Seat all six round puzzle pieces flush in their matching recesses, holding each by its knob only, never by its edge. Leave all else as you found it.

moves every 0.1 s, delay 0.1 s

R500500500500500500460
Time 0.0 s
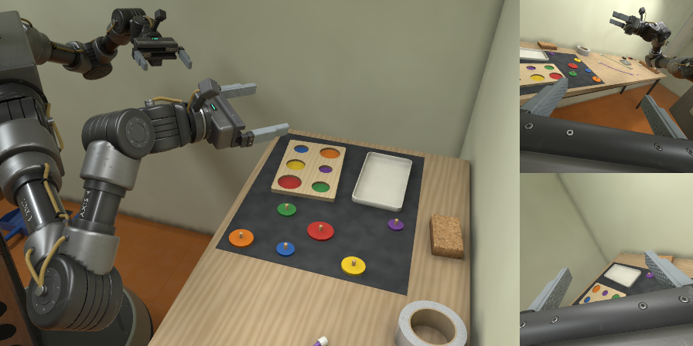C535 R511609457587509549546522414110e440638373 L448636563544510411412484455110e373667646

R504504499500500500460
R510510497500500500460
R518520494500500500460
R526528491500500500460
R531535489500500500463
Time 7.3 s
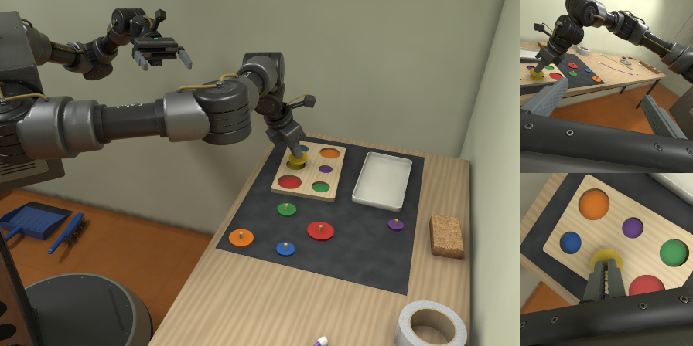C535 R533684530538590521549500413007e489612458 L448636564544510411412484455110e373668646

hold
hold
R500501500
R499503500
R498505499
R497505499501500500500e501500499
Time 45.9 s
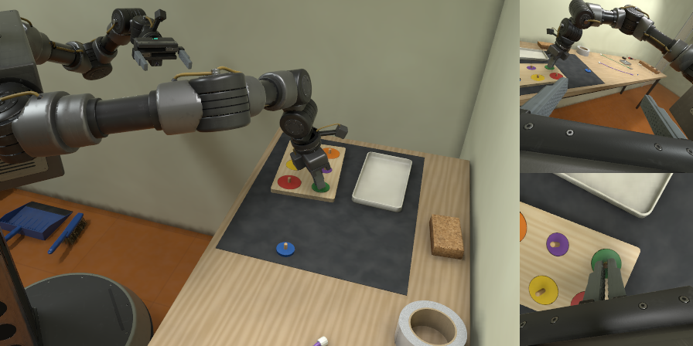C535 R545689505530595510531500405006e488604452 L448636563544510411412484455110e373668646

hold
hold
hold
hold
R500497500
R500490500
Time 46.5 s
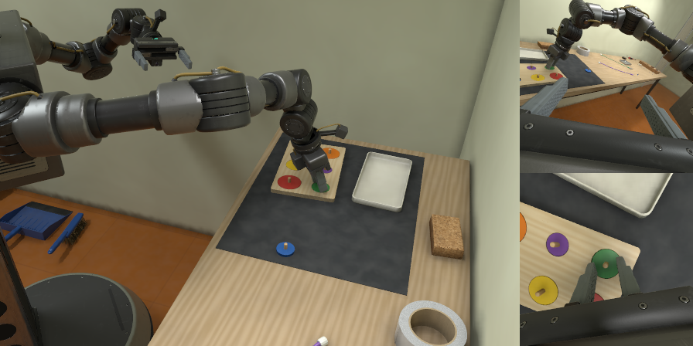C535 R545689505530595510531500405030e488604452 L448636563544510411412484455110e373668646

R497484495500501500500
R491482484500503500500
R486484471500506500500
R482488461500507500500
R479492456500508500500
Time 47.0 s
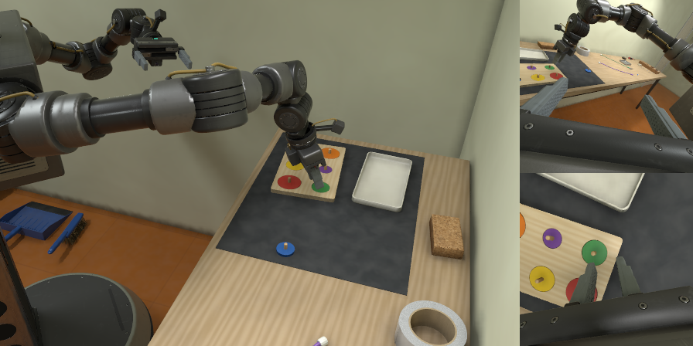C535 R541682497531595508526500403030e487599445 L448636564544509411412484455110e372668646

R478495455500508500500e490493455
R478497455500508500500
R479498455500508500500
R478500454500509500500
R479502454500508500500
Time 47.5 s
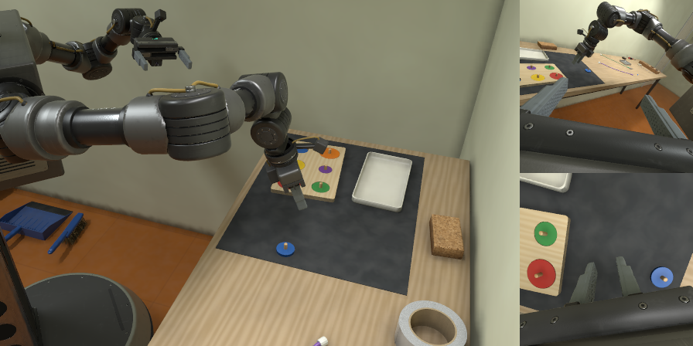C535 R529680474533594504512500401030e481597421 L448636564544510411412484455110e372667646

R481503457500508500500
R483505462500507501500
R487506469500506501500
R491507478500504500500
R495507486499502500500
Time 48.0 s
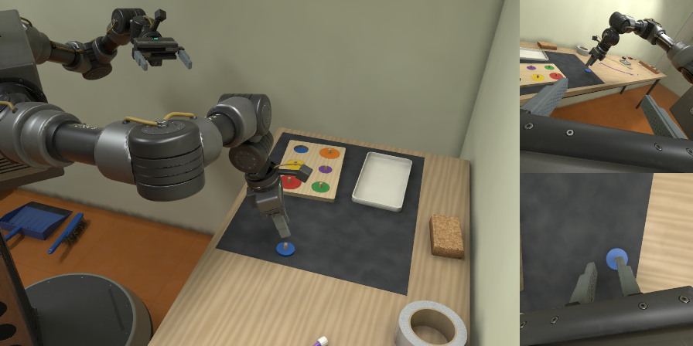C535 R520682454533594500499501400030e472601403 L448636563544510411412484455110e372667646

R498507492499501500500
R501505497
R501502499
hold
hold
R502507500e501499502
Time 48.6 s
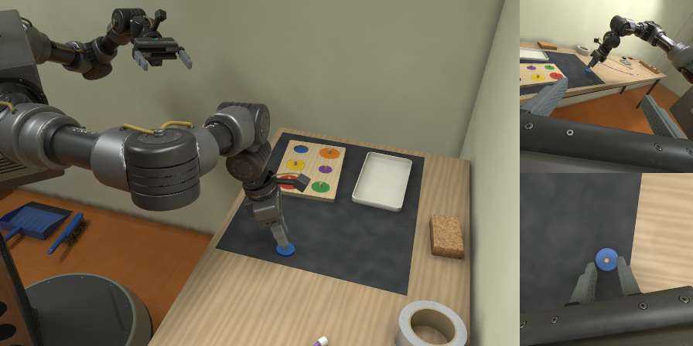C535 R519685451533594499498500400030e471603400 L448636563544510411412484455110e372667646

R504513500
R505515500
R504512500
R502507500
hold
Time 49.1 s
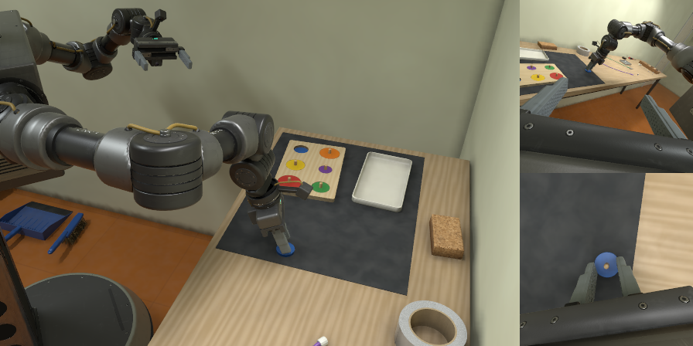C535 R521690451533594499498500400030e472604401 L448636563544510411412484455110e373667646

hold
R500500500500500500470
hold
hold
hold
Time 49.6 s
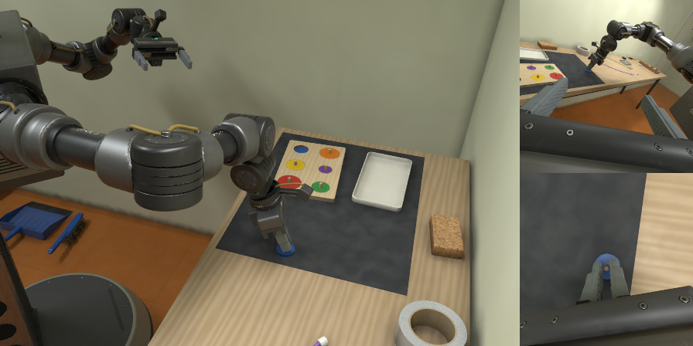C535 R521691451533594499498500400007e472604402 L448636563544510411412484455110e373668646

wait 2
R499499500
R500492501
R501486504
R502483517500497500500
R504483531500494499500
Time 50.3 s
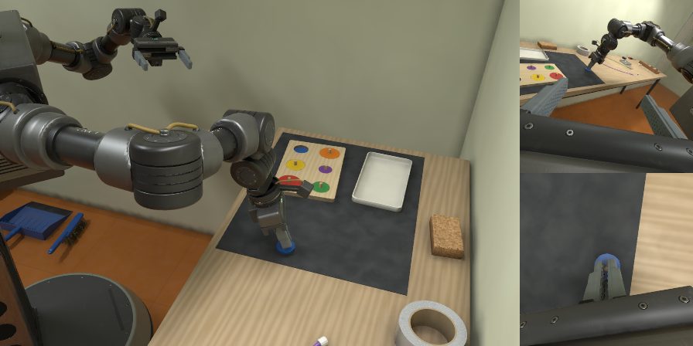C535 R521688452533594499498500400006e472603402 L448636563544510411412484455110e373668646

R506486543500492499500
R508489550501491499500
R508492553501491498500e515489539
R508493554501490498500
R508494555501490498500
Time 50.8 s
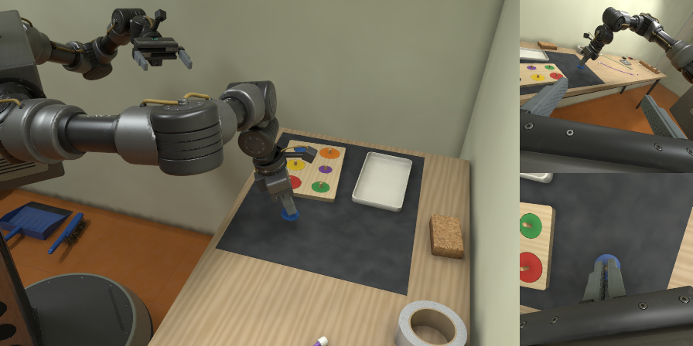C535 R525681473535594504511500401006e479598417 L448636563544510411412484455110e373668646

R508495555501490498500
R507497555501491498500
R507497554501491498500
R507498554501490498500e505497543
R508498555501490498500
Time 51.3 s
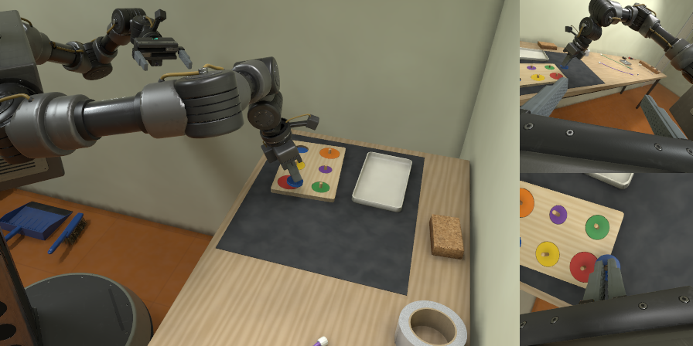C535 R530679501536593511528501404006e485596439 L448636563544510411412484455110e373668646

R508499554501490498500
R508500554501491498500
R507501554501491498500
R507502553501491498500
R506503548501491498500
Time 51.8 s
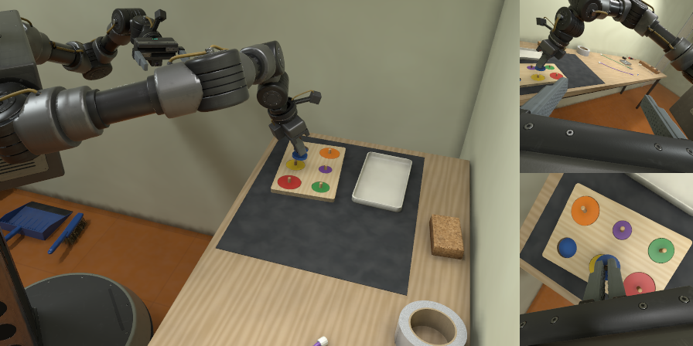C535 R535679529536591518544501410006e487597463 L448636563544510411412484455110e372667646

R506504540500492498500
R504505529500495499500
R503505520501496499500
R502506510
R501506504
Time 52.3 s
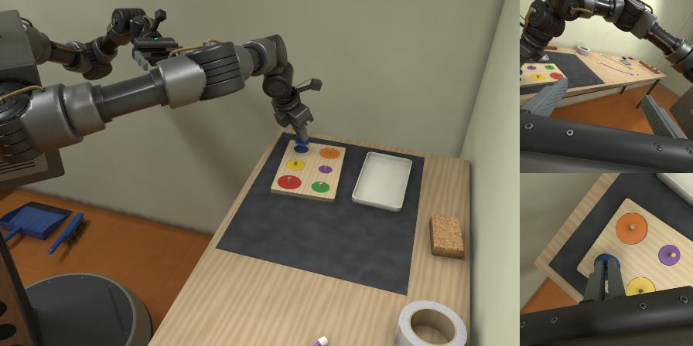C535 R538681548535591523555500416006e484602480 L448636564544510411412484455110e373667646

hold
hold
hold
R500500499501500498500
R499500499503500495500
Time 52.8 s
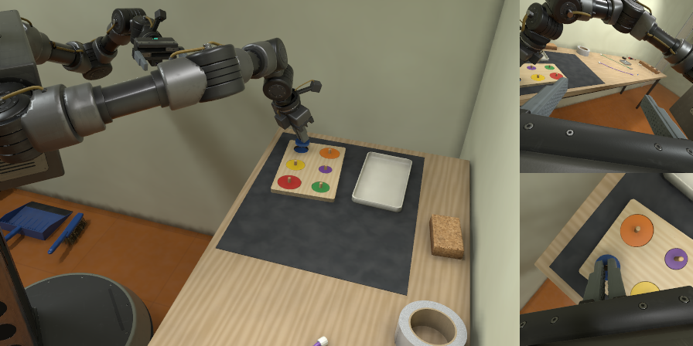C535 R538683549536590524555500417006e484603481 L448636564544510411412484455110e372667646

R499500500505500493500
R498499500506500492500
R499501500505500493500
R499503500
R500506500
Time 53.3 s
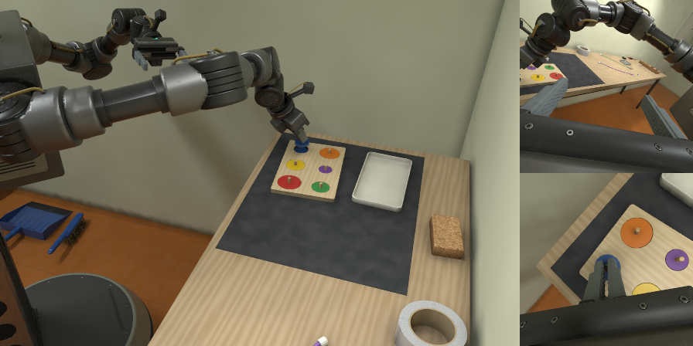C535 R538683549546584530555500417006e486604474 L448636563544510411412484455110e372667646

R500506500
R500506500
R499505500
R498505499
R498504499
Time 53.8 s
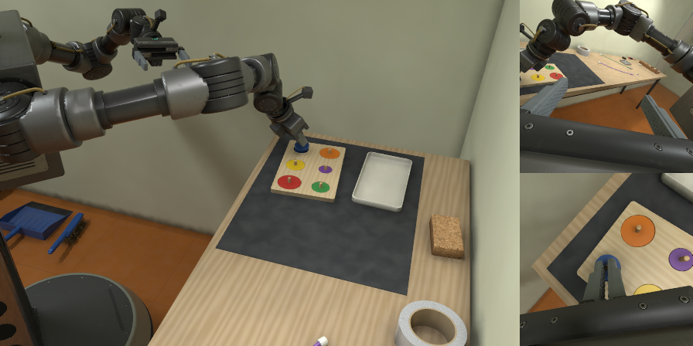C535 R537686549546583531555500417006e487606474 L448636563544510411412484455110e372667646

R499504499
R499504499499500501500
R500504499498500502500
R500504500497500504500
R500503501496500505500
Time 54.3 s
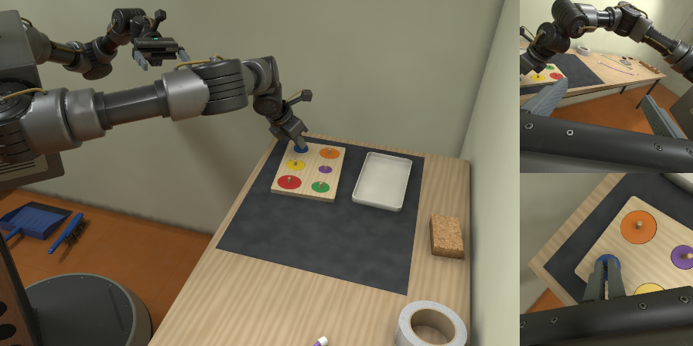C535 R537688549545584530555500417006e487607474 L448636563544510411412484455110e372667646

R500502501497500505500
R500502501498500504500
R500501500
hold
hold
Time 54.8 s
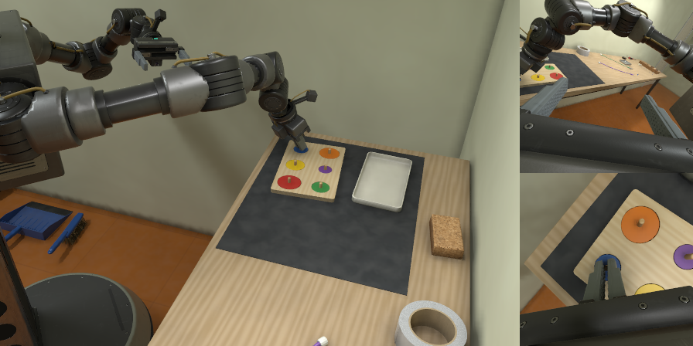C535 R537689549539589526555500417006e486607479 L448636563544510411412484455110e373667646

R500500500500500500524
hold
hold
hold
hold
hold
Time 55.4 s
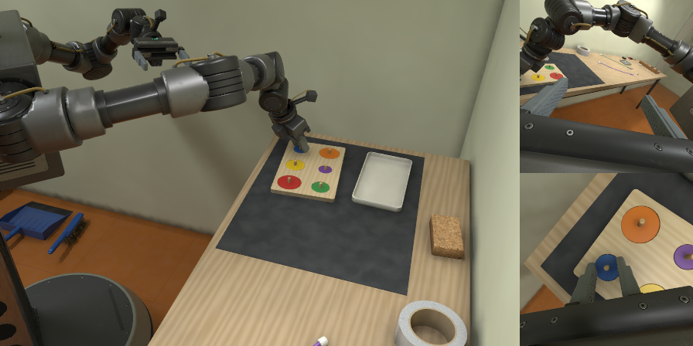C535 R537689549539589526555500417030e486607479 L448636564544510411412484455110e372668646

R500495499
R500486499
R496472497500500499500e498478492
R488459492502500496500e499467480
R481451486503500495500e500465469
R478452483504500495500e499468466
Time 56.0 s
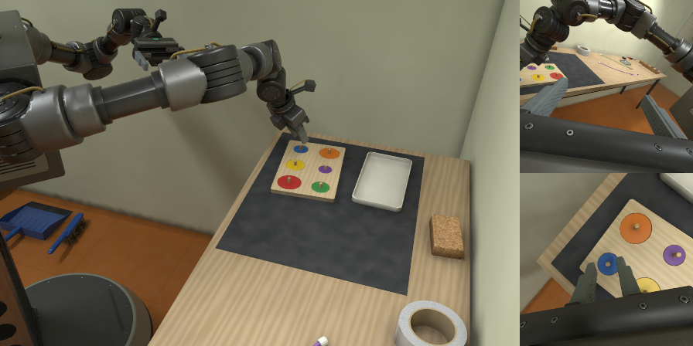C535 R535679548541587527555500417030e485599475 L448636564544510411412484455110e373668646

R479460485504500495500
R483470489503500496500
R489482493
hold
R499499499
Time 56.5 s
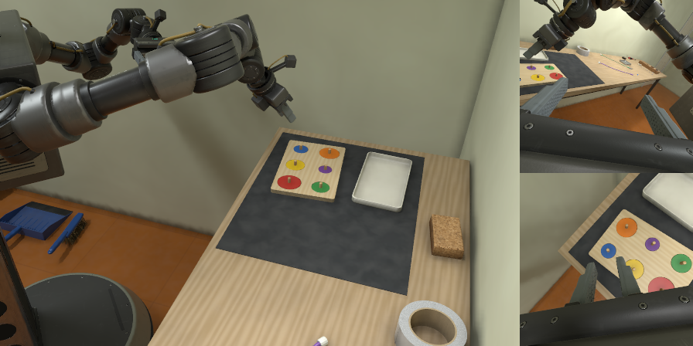C535 R526661541548582531555500417030e484587461 L448636563544510411412484455110e372667646

hold
hold
hold
hold
hold
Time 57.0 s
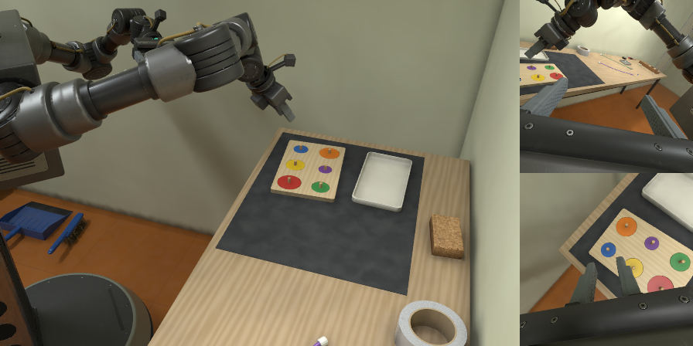C535 R525660541547582531555500417030e484587461 L448636563544510411412484455110e372667646

hold
hold
hold
hold
hold
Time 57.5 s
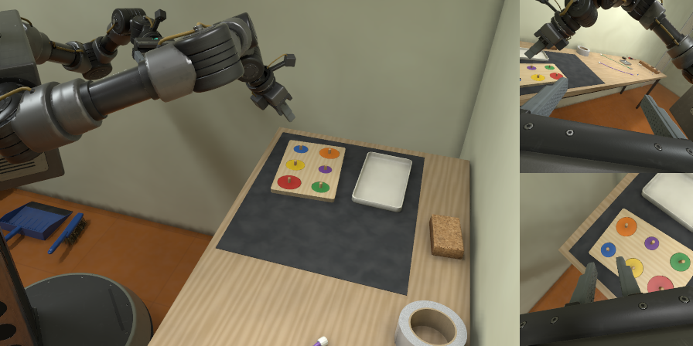C535 R525660541547582531555500417030e484587461 L448636563544510411412484455110e372667646

done
